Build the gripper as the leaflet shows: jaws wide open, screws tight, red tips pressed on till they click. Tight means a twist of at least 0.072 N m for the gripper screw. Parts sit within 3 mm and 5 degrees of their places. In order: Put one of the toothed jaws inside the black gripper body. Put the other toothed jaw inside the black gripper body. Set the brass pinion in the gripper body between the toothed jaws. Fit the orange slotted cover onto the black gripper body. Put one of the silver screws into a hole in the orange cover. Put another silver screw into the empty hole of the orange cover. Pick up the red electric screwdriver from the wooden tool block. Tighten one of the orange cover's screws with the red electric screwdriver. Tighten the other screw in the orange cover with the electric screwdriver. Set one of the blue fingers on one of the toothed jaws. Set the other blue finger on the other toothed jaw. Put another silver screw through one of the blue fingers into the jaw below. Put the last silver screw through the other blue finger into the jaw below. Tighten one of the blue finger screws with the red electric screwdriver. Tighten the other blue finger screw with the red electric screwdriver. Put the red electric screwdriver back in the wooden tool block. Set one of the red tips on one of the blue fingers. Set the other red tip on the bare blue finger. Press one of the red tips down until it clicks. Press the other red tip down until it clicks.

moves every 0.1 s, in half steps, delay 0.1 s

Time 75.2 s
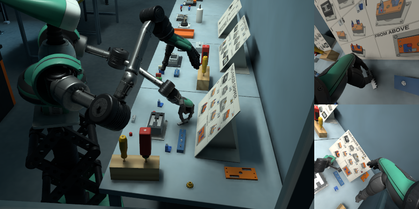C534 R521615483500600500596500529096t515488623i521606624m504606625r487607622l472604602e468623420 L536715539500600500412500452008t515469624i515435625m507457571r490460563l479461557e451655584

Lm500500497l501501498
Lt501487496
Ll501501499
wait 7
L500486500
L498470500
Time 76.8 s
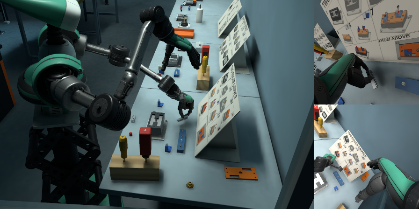C534 R522615483500600500596500529096t515488623i521606624m504606625r487607622l472604602e467623420 L535707539500600500415501448008t515469624i515435626m507457569r490460561l480462554e453650586

L461436490500462500500e512462490
L457442490500462502500e514452486
L451452491502460502500e510458485
L443468490502460502500e506468487
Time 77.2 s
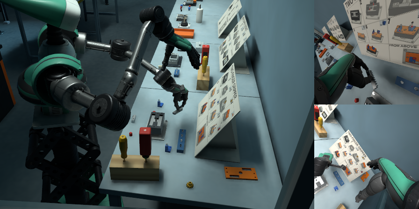C534 R521615483500600500596500529096t515488623i521606624m504606625r487607622l472604602e467623420 L528694537501600500430501429008t515469624i515435626m507457569r490460561l480462554e455642585

L433484486500462502500e504480488
L427492485500462502500e503482490
L423500485500462502500e504486488
L423504485502460502500e502492486
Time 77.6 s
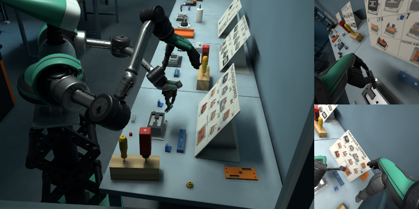C534 R521615483500600500596500529096t515488623i521606624m504606625r487607622l472604602e467623420 L515690535501600500452501413008t515469624i515435625m507457569r490460561l480462554e456637584

L426508483500460502500e502480486
L429514486500462502500e504472484
L449524490500474502500e502488488
L472532496502486502500e499510490
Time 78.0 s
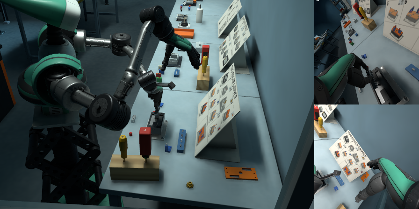C534 R521615483500600500596500529096t515488623i521606624m504606625r487607622l472604602e467623420 L500691532501600500477501403008t515469624i515435625m507457569r490460561l480462554e456634581

L490524499500494502500e499512494
L496510499
L498498498500500502500
L498498498500500502500
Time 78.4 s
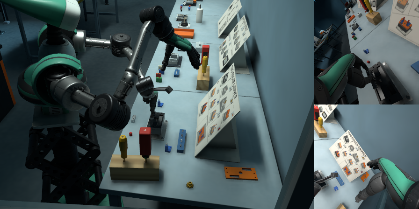C534 R522615483500600500596500529096t515488623i521606624m504606625r487607622l472604602e467623420 L497696531500600501483501401008t515469624i515435625m507457569r490460561l480462554e456635580

hold
hold
hold
L498502502497500492500
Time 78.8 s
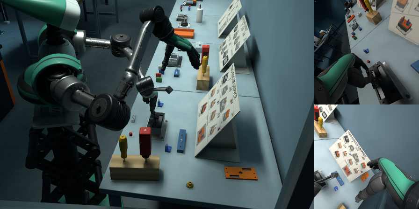C534 R521615483500600500596500529096t515488623i521606624m504606625r487607622l472604602e467623420 L496696531500600501483501401008t515469624i515435625m507457569r490460561l480462554e456635580

L495502503494500485500
L492504503493500477500
L492504503492500473500e495516532
L492506503490500470500e493528533
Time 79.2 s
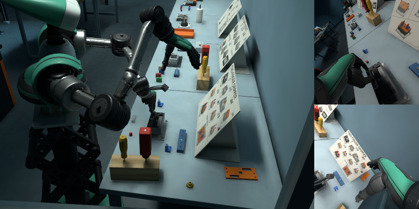C534 R521615483500600500596500529096t515488623i521606624m504606625r487607622l472604602e467623420 L496697531512599497483499401008t515469624i515435625m507457569r490460561l480462554e456635583

L492508503490500472500
L493510503492498475500
L494510501493498479500
L494510499496500487500
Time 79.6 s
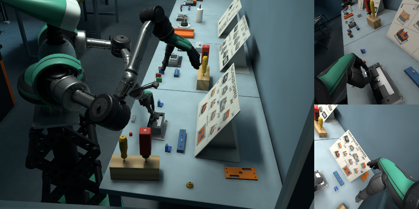C534 R521615483500600500596500529096t515488623i521606624m504606625r487607622l472604602e467623420 L495698531530595491483496402008t515469624i515435625m507457569r490460561l480462554e455640589

L494510501
L496508501501500504500
L498502502500500512500
L502498500503500521500
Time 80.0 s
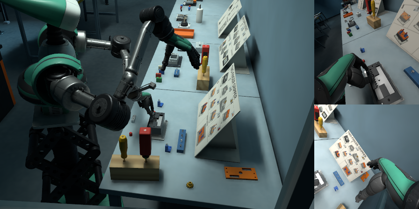C534 R521615483500600500596500529096t515488623i521606624m504606625r487607622l472604602e467623420 L494700531532594490483496402008t515469624i515435625m507457569r490460561l480462554e454641590

L506498499504500527500
L508500497504500531500
L508500497504500531500
L508500499503500523500
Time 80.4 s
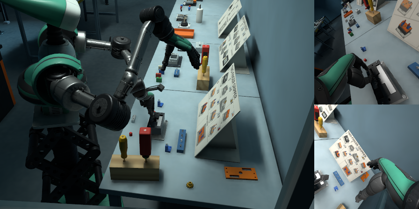C534 R521615483500600500596500529096t515488623i521606624m504606625r487607622l472604602e467623420 L495701531513599492484494401008t515469624i515435625m507457569r490460561l480462554e455641588

L504500499502502514500
L502500500501500508500
hold
L500498500500500500500
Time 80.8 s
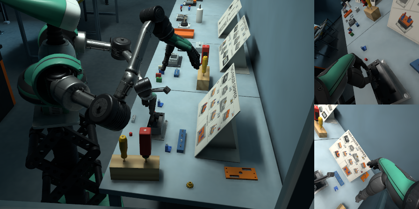C534 R521615483500600500596500529096t515488623i521606624m504606625r487607622l472604602e467623420 L496701531503600494485494401008t515469624i515435625m507457569r490460561l480462554e455641585

hold
hold
L500502502
L500506502
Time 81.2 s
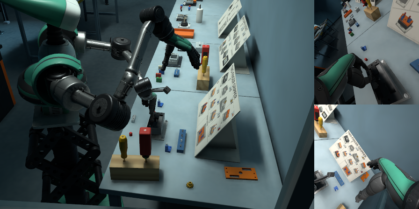C534 R521615483500600500596500529096t515488623i521606624m504606625r487607622l472604602e467623420 L496701531504600494484494401008t515469624i515435625m507457569r490460561l480462554e455641584

L501506504
L501502506
L501502508
L501502506
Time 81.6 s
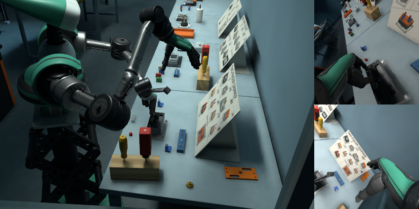C534 R521615483500600500596500529096t515488623i521606624m504606625r487607622l472604602e467623420 L496701532504600494484494401008t515470624i515436625m507457568r490460561l480462554e455641585

hold
hold
Lt501489497i502510497l499500500
Lt500496499i500503499l499500500
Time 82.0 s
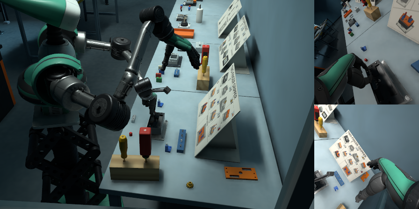C534 R521615483500600500596500529096t515488623i521606624m504606625r487607622l472604602e467623420 L496701532504600494484494401008t515470624i515437625m507457568r490460561l480462554e455641585

Lt500501500i500499500l501500500
Lt500501500i500498500l501500500
Lt500501500i500497500
Lt500501499i500496500
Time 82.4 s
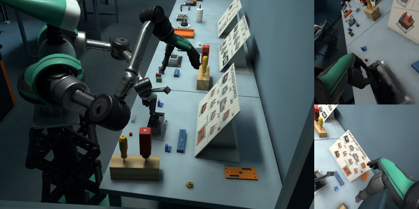C534 R521615483500600500596500529096t515488623i521606624m504606625r487607622l472604602e467623420 L496702532504600494484494401012t515473624i515436625m507457568r490460561l479462554e455642585

Lt500504500i500494501m500500501r500500501l500500501
Lt500504500i499493501m500500502r500500502l500500502
L500500502i499492501
Lt500501500i499492501m500500502r500500502l500500502
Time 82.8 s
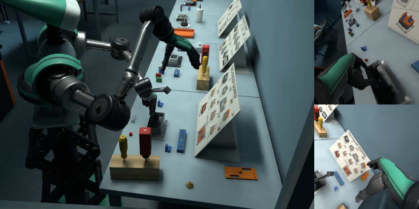C534 R521615483500600500596500529096t515488623i521606624m504606625r487607622l472604602e467623420 L496701532504600494484494401016t515476624i516433625m507457570r490460562l479462556e455642585

Lm500500502r500500502
Lm500500502r500500502l500500502
Li499494500m500500502r500500502
Lm499500502r500500502
Li499494501l500499501
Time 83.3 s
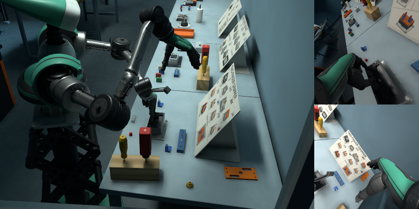C534 R521615483500600500596500529096t515488623i521606624m504606625r487607622l472604602e467623420 L496701532504600494484494401019t515477624i515429625m507457573r490460565l479462558e455641586

L500498502t500504500i499492501m500500501
L500486502t500505500i499490500
L500472500500502500500i500493500e504480503
L498462500500508500500i501502500
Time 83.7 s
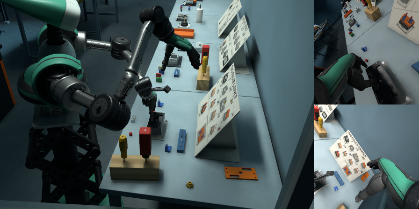C534 R521615483500600500596500529096t515488623i521606624m504606625r487607622l472604602e467623420 L496700533504600494484494401027t515480624i514420625m506457574r490460566l479461559e455641586

L494464499500516500500i501505500
L492474503502526500500e499476522
L490486503502534500500e499470524
L489494504502538500500e498472528
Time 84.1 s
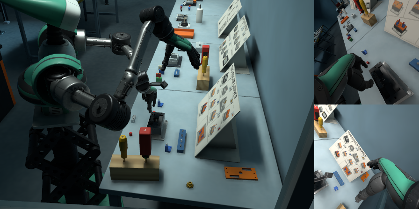C534 R521615483500600500596500529096t515488623i521606624m504606625r487607622l472604602e468623420 L495694533503600494471495404026t515482624i515424625m507457574r490460566l479461559e455636588

L488496502500540500500
L488494502500540500500
L488494502502540500500
L487496504502540500500
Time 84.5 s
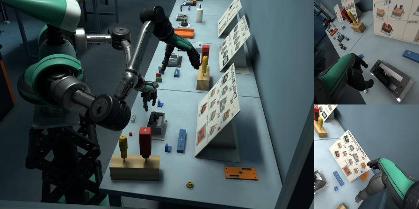C534 R522615483500600500596500529096t515488623i521606624m504606625r487607622l472604602e468623420 L492693533501600494445495416026t515482624i515424625m507457574r490460566l479461559e455632595

L487496504500540500500
L489494504500540500500
L488496502500538500500e489482531
L488498502500538498500e487480532
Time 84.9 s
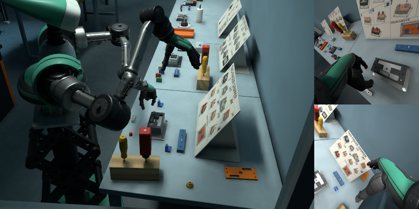C534 R521615483500600500596500529096t515488623i521606624m504606625r487607622l472604602e468623420 L490692534499600495424496435026t515482624i515424625m507457574r490460566l479461559e453629601

L488498502500540498500
L487498504502540500500
L485500504502540500500
L487500504500538500500
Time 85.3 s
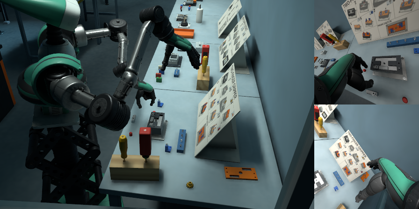C534 R521615483500600500596500529096t515488623i521606624m504606625r487607622l472604602e467622420 L487692535498600496409497459026t515482624i515424625m507457574r490460566l479461559e450626608

L488500502500538498500
L488500502500540498500e481488534
L485498504500540500500
L487498504500538500500
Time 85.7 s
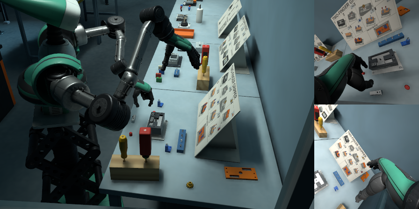C534 R521615483500600500596500529096t515488623i521606624m504606625r487607622l472604602e467623420 L485692535498600497401498486026t515482624i515424625m507457574r490460566l479461559e447625615

L487498504500538500500
L488500502500540498500
L488500502500540498500
L486500502500540500500e478490525
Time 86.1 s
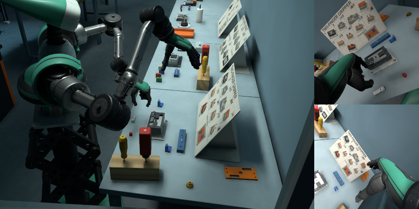C534 R521615483500600500596500529096t515488623i521606624m504606625r487607622l472604602e467623420 L482692536498600498401498513026t515482624i515424625m507457574r490460566l479461559e442623621

L485500504500538500500e476488529
L487498504500538498500e476490527
L487500504500540500500
L488504502500540500500
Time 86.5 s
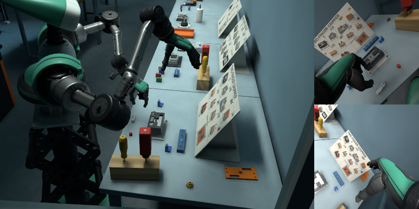C534 R521615483500600500596500529096t515488623i521606624m504606625r487607622l472604602e467622420 L479692536498600499408499540026t515482624i515424625m507457574r490460566l479461559e437622627

L490504503500540500500
L492504503500540498500
L492506503500538498500
L492508503500538500500e491488507
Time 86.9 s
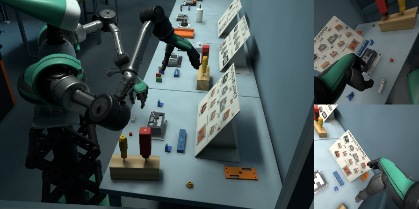C534 R521615483500600500596500529096t515488623i521606624m504606625r487607622l472604602e467623420 L477693537499600500423499564026t515482624i515424625m507457574r490460566l479461559e434621630

L492510503500540500500e493486505
L492510501498540500500e495492503
L492512501498540500500e498496502
L493510503500540500500
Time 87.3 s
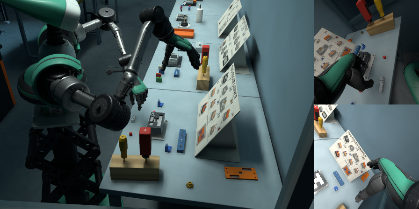C534 R521615483500600500596500529096t515488623i521606624m504606625r487607622l472604602e468623420 L475695537499600500444499583026t515482624i515424625m507457574r490460566l479461559e432619631

L492510503500540498500
L490510501500540498500
L492510501500540498500
L493510503500540500500
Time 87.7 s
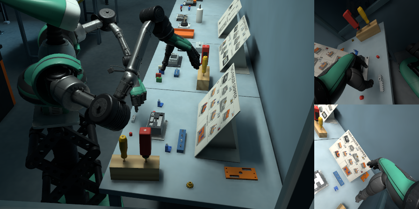C534 R521615483500600500596500529096t515488623i521606624m504606625r487607622l472604602e467623420 L474697538500600500469500595026t515482624i515424625m507457574r490460566l479461559e432620631

L492510503500540500500
L492510503498540500500
L492512501498538498500
L496522501500528498500
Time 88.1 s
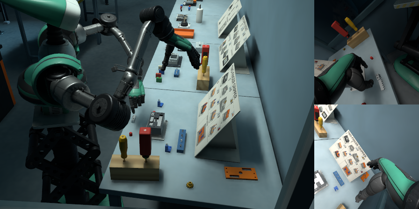C534 R521615483500600500596500529096t515488623i521606624m504606625r487607622l472604602e467623420 L472699538500600500497500600026t515482624i515424625m507457574r490460566l479461559e433626631

L498528502500516500500e509514491
L500522502e507504493
Le503504496
hold
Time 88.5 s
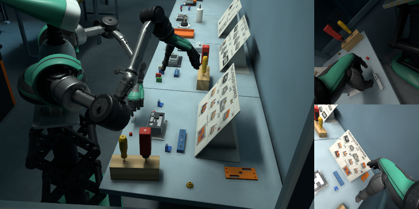C534 R522615483500600500596500529096t515488623i521606624m504606625r487607622l472604602e468623420 L472704538500600499507501600026t515482624i515424625m507457574r490460566l479461559e435630630

L498500500
hold
hold
hold
L500512502
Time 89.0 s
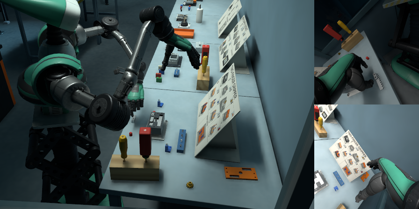C534 R521615483500600500596500529096t515488623i521606624m504606625r487607622l472604602e467623420 L472704538500600499507501600026t515482624i515424625m507457574r490460566l479461559e434630630

L497526504502502500500
L497540504
L498542502
L500540502
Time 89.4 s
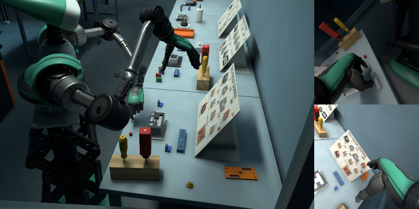C534 R521615483500600500596500529096t515488623i521606624m504606625r487607622l472604602e467623420 L471710539500600500508500600026t515482624i515424625m507457574r490460566l479461559e435633629

L500532500
L500522500
L500512500
hold
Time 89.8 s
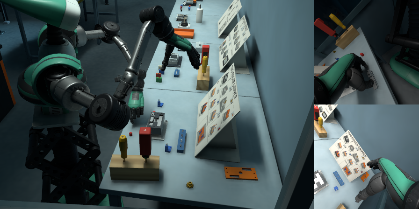C534 R521615483500600500596500529096t515488623i521606624m504606625r487607622l472604602e467623420 L471715539500600500508500600026t515482624i515424625m507457574r490460566l479461559e435636628

hold
hold
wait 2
L498504502t500496500i500505500
L497502504496500499500
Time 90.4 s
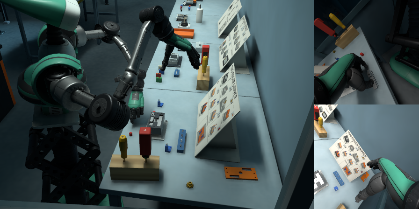C534 R521615483500600500596500529096t515488623i521606624m504606625r487607622l472604602e467623420 L471715539500600501508499600026t515482624i515424625m507457574r490460566l479461559e436636628

Li500505500
Lt500496500i500505500
L498502500i500505500
Lt500496500i500505500
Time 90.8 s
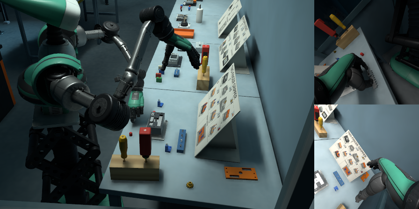C534 R521615483500600500596500529096t515488623i521606624m504606625r487607622l472604602e467623420 L471715539501600500508500600021t515479624i515431625m507457574r490460566l479461559e435636629

Lt500496500i500505500
Lt500495500i500503500
Lt500495500i500500499
Lt500495500
Lt500494500
